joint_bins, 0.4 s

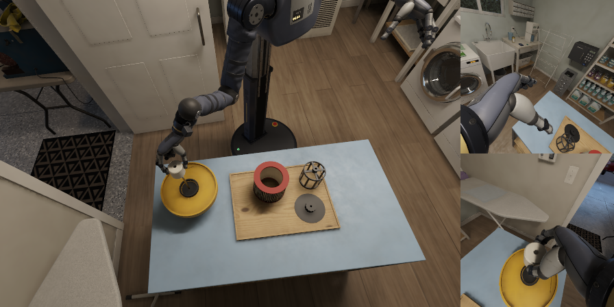R joints 2 18 65 112 -7 -86 56, 261 -705 1127, 42 -18 -89, -39 -92 0, 49, tips 15 14 125, 24 77 126, 6 78 125, -10 41 63, -21 39 56. L joints 77 45 -59 140 43 -91 126, 479 72 1381, 39 -65 -65, -88 -47 -5, 96, tips 15 12 123, 21 -106 124, 4 -106 125, -13 -107 122, -28 -104 102. Torso joints 921. Base. Camera 702 -729 1863, -43 25 -87, 60 80 -6

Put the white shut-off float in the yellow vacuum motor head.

126 125 129 125 128 134 128 119 128 128 128 128 128 128 128 129 127 128 128 128 128 128 128 128 128 128 128 128 127 128 255 128 128 128 128 128 128 128 128 128 128 128 128 128 128 128 128 128 128 128
